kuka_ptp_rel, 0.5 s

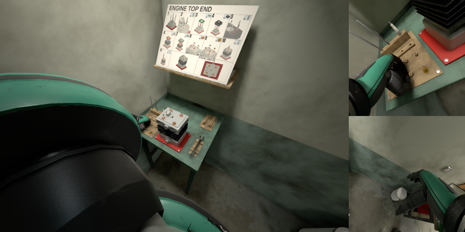R joints 18 73 28 112 78 -103 14, 378 -440 493, 0 0 -100, 100 0 0, 96, tips 15 -12 123, 21 106 124, 4 106 125, -13 107 122, -28 104 102. L joints -24 26 34 88 51 -47 -29, 301 555 -5, 0 1 -100, -98 -18 0, 2, tips 18 -34 105, 18 -59 107, 7 -44 71, -10 -40 63, -21 -39 57. Torso joints 404. Base. Head 43 45. Camera 64 55 640, 51 48 -71, 68 -73 -1

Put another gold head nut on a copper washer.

R: PTP_REL {A1 -0.06, A2 -0.10, A3 0.12, A4 -0.03, A5 -0.06, A6 -0.06, A7 -0.09}
L: PTP_REL {A1 -1.06, A2 0.30, A3 1.05, A4 2.76, A5 -0.40, A6 -1.80, A7 1.74}
L: GRIP(0.0)
L: SET_thumb({thumb_x -0.1, thumb_y -1.1, thumb_z 0.3})
L: SET_index({index_x 0.5, index_y 0.9, index_z 0.2})
L: SET_middle({middle_x 0.1, middle_y -0.6, middle_z -4.5})
L: SET_ring({ring_x 0.1, ring_y 0.1, ring_z -2.7})
L: SET_little({little_x -0.2, little_y -1.0, little_z -3.9})
